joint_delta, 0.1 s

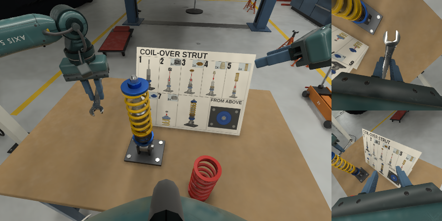R joints 47 62 -16 119 -95 78 4, 480 -247 331, 60 49 -63, 64 -77 0, 50. L joints 98 43 -94 91 -84 92 -120, 502 217 196, -1 1 -100, -21 98 1, 18. Torso joints 310. Base. Head 0 45. Camera 111 0 521, 71 0 -71, 0 -100 0

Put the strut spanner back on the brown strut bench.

R499500500500500500500500 L451495488488467452403482 B500500500
